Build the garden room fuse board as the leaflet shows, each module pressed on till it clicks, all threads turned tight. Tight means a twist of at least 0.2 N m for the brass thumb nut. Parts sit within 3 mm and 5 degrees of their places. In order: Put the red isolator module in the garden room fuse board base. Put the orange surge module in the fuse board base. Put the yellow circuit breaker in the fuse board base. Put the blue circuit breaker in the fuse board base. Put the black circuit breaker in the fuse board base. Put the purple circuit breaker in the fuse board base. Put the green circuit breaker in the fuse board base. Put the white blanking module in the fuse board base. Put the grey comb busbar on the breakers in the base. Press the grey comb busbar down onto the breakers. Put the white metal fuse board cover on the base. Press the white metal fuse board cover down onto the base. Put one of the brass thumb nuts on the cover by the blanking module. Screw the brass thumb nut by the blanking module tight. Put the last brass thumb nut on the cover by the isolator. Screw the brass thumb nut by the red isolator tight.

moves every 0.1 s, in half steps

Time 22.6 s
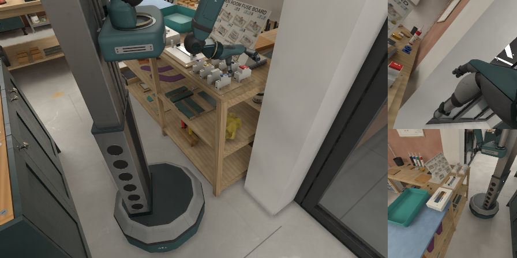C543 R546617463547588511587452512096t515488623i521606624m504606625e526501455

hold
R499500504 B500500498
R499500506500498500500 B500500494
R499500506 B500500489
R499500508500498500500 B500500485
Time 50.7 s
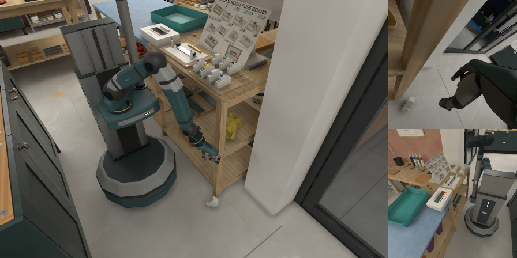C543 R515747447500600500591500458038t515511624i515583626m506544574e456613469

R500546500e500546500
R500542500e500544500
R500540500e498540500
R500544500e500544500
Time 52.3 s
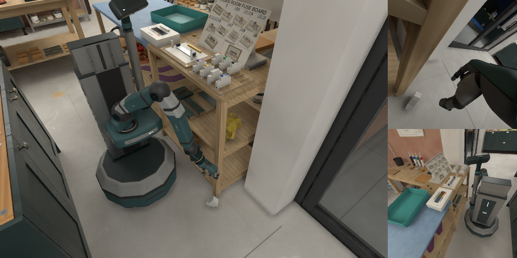C543 R515783447500600500591500458038t515511624i515583626m506544574e456649469

R500544500e500544500
R500546500e502546500
R500542500e500542500
R500540500e500542500
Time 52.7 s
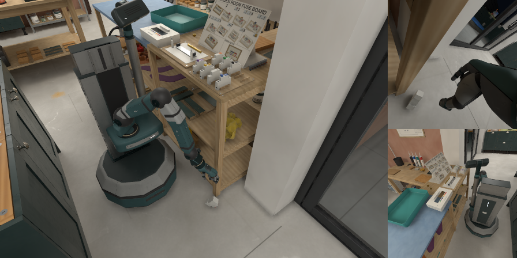C543 R515791446500600500591500458038t515511624i515583626m506544574e456658469

R498542500e500542500
R500542500e500542500
R500542500e500542500
R500540500e498540500
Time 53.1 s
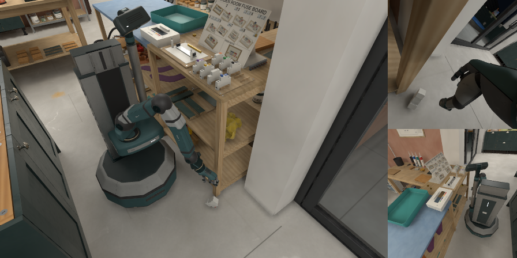C543 R515799447500600500591500458038t515511624i515583626m506544574e456667469

R500542500e500542500
R500542500e500544500
R500544500e500544500
R500544500e500544500
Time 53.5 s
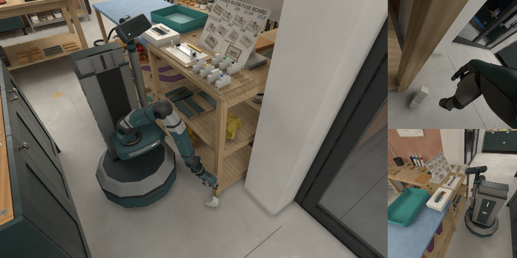C543 R515809447500600500591500458038t515511624i515583626m506544574e456676469

R500540500e498540500
R500534500e496536501
R500528500e494530503
R500520500e496522501
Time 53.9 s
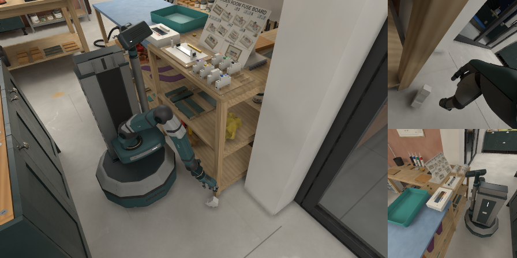C543 R515817447500600500591500458038t515511624i515583626m506544574e455683470

R500514500e498514500
hold
hold
hold
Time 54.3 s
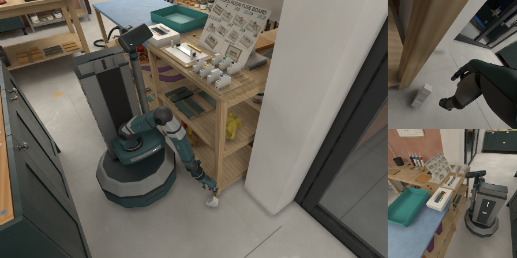C543 R515818447500600500591500458038t515511624i515583626m506544574e455685470

R493532519500496500500
R489560541500492500500
R485576553500490500500
R487574553500490500500
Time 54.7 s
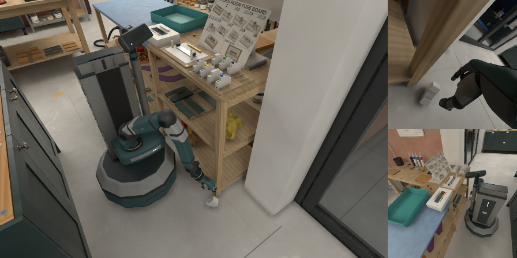C543 R514826452500600500592500462038t515511624i515583626m506544574e460691471

R487574551500490500500
R490574547500492500500
R494572532
R497568517500498500500
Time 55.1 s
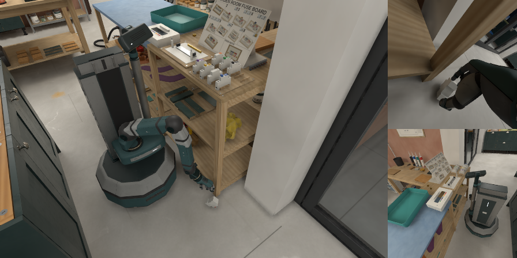C543 R511841461500600500595500468038t515511624i515583626m506544574e468704472

R497564507
R498558500
R499548494
R498536486500504498500
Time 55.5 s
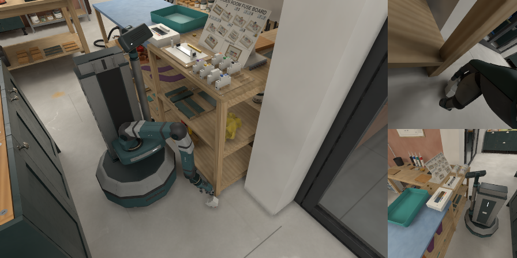C543 R511855462500600500595500468038t515511624i515583626m506544574e472715471

R494520481500506498500
R493506475500506500500
R493498473500506500500
R493498473500506500500
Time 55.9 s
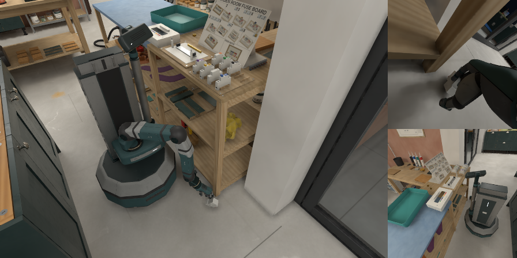C543 R510858458500600500594500465038t515511624i515583626m506544574e471717468

R493498473500506500500i500499499
R497498472500506500500
R508494468500506500500
R522490464500506500500
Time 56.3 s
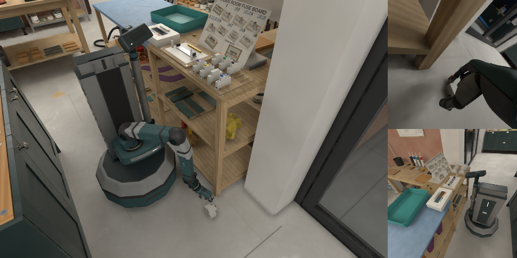C543 R509857452500600500592500460037t515511624i515582625m506544574e470717465

R538484463
R548482461500502500500
R552480460500502500500
R548482463500502500500
